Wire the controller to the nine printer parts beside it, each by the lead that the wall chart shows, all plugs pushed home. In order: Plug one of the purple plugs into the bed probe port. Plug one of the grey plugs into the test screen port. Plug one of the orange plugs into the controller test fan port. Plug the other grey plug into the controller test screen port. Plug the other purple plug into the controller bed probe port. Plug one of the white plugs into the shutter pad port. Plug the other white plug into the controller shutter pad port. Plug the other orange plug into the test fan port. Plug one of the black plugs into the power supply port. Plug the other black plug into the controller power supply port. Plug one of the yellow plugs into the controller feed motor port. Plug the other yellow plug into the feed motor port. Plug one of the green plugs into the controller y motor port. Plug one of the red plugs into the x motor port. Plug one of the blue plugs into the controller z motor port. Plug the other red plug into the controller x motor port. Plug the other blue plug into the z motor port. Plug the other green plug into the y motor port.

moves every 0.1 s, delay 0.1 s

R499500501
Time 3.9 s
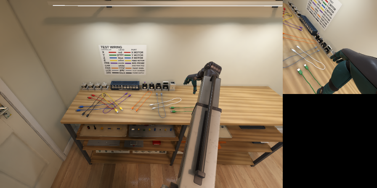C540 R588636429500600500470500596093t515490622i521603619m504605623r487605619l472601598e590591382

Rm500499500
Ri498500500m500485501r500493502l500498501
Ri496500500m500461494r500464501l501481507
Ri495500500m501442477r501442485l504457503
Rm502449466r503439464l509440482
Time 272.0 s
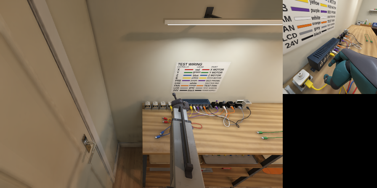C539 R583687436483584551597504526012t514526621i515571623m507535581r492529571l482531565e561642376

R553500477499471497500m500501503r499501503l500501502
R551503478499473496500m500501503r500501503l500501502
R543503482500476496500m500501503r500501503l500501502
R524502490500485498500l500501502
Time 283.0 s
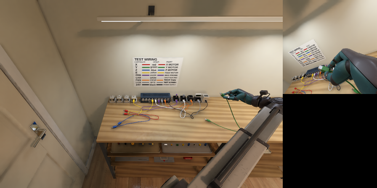C539 R628624401412540527530500596000t515536621i516561622m507532570r492529564l483531557e645608346

R484443501503511508500
R482441501503512506500
R482441501503513504500
R481441502502514502500
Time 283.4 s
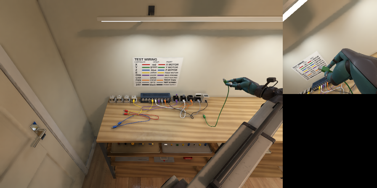C539 R622599401414529542544501590000t515536622i516561622m507532570r492529564l483531557e634592340

R481440502502515502500
R481440502502515502500
R481442502502514502500
R481444503502513502500
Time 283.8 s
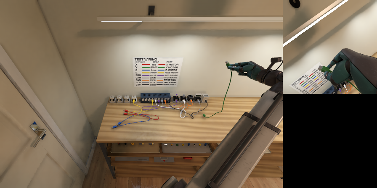C539 R616573402425526560563500578000t515536622i516561622m507532570r492529564l483531557e619573335

R482446503502513502500
R482445503502513502500
R482443503502514501500t502513495i502486496
R482444503502514501500t502515494i502485496
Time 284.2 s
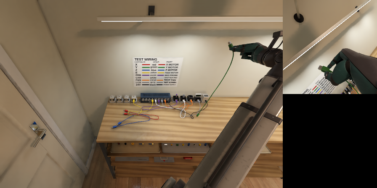C539 R609549403437523574577500564000t515536622i516561622m507532570r492529564l483531557e604554333

R483450503502512501500t503516493i503484495
R488467502501508501500t503516494i503483495
R494485502
R498495502501501500500
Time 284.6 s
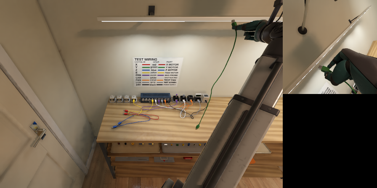C540 R602533404450522584586500551000t516536621i516561622m507532570r492529564l483531557e591542333

Rt501511496i501489497l500499500
Rt501506498i500494499
Rl500500501
Rm500500501
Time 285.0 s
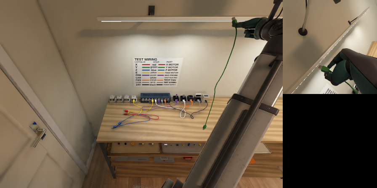C539 R603527404452521585587500549000t516535622i516562622m507532570r492529564l483530556e591537333

Rr499501499
hold
hold
R500501502
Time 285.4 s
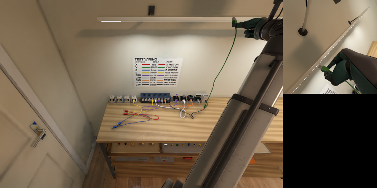C539 R603527404452521585587500549000t516535622i516561622m507532571r492529564l483531557e591537333

hold
hold
hold
hold
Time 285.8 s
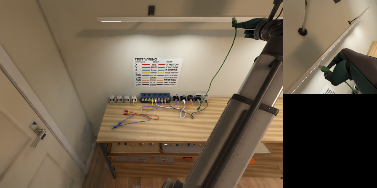C539 R603528404452521585587500549000t516535622i516561622m507532571r492529564l483531557e591537334

B500501500
B502507500
B505518500
B508529500
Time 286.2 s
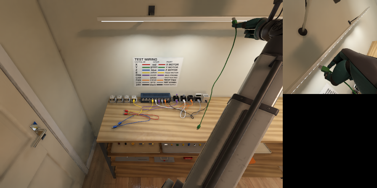C539 R603528404452521585587500549000t516535622i516561622m507532571r492529564l483531557e590537334

B511538500
B513546500
B515553499
B516559499
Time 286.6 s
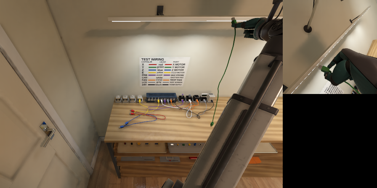C540 R599529405451521585587500550000t516535622i516561622m507532571r492529564l483531557e587538334

B518563500
B518564500
B518564499
B517562499
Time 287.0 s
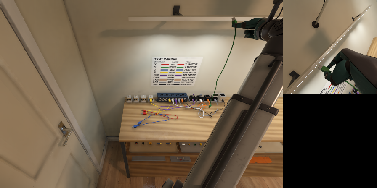C539 R602529405452521585587500549000t516535622i516561622m507532571r492529564l483531557e590538334

B517559500
B515553500
B513546500
B510537500
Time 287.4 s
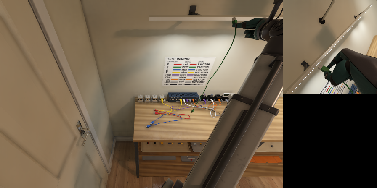C540 R599531405451521585587499550000t516535622i516561622m507532571r492529564l483531557e586541334

Rt500507498r500500499l501500501 B508528500
B505517500
hold
hold
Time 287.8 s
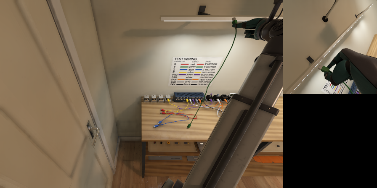C539 R605528406452521585587499549000t515534622i516561622m507532571r492529564l483531557e594538335

hold
hold
hold
hold
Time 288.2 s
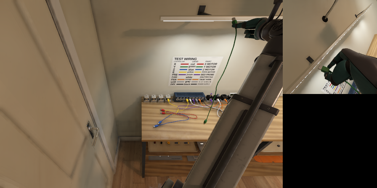C539 R605528405452521585587500549000t515534622i516561622m507532571r492529564l483531557e593538335

hold
hold
R488517500500502500500
R479534499500504500500
